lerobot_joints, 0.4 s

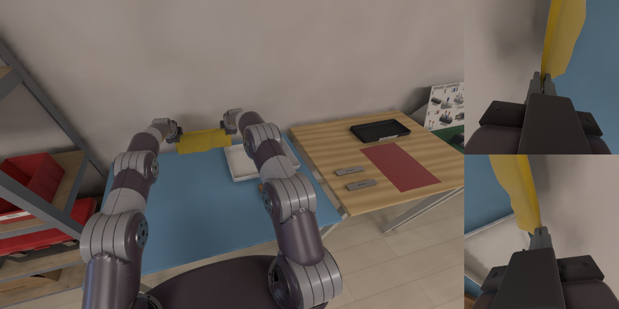R joints -1 55 17 47 0 21 -85, 752 -168 212, 65 1 -76, 76 -6 64, 3. L joints -9 62 15 37 1 27 -85, 762 84 205, 63 -11 -77, -77 2 -64, 10. Torso joints 772. Base. Camera 22 -11 827, 65 -17 -74, -24 -97 1
{"right_j1.pos": -1.3, "right_j2.pos": 54.6, "right_j3.pos": 17.1, "right_j4.pos": 47.3, "right_j5.pos": -0.3, "right_j6.pos": 20.6, "right_j7.pos": -85.2, "right_grip.pos": 3, "left_j1.pos": -8.8, "left_j2.pos": 61.5, "left_j3.pos": 15.0, "left_j4.pos": 36.9, "left_j5.pos": 0.9, "left_j6.pos": 26.5, "left_j7.pos": -85.3, "left_grip.pos": 10, "t1.pos": 772.1, "forward.pos": 0.0, "left.pos": 0.0, "turn_left.pos": 0.0}

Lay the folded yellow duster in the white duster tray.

{"right_j1.pos": -1.3, "right_j2.pos": 54.6, "right_j3.pos": 17.1, "right_j4.pos": 47.4, "right_j5.pos": -0.6, "right_j6.pos": 20.6, "right_j7.pos": -84.9, "right_grip.pos": 5, "left_j1.pos": -8.8, "left_j2.pos": 61.6, "left_j3.pos": 14.9, "left_j4.pos": 36.8, "left_j5.pos": 0.3, "left_j6.pos": 26.7, "left_j7.pos": -84.8, "left_grip.pos": 6, "t1.pos": 772.1, "forward.pos": -1.4, "left.pos": -81.6, "turn_left.pos": 0.3}
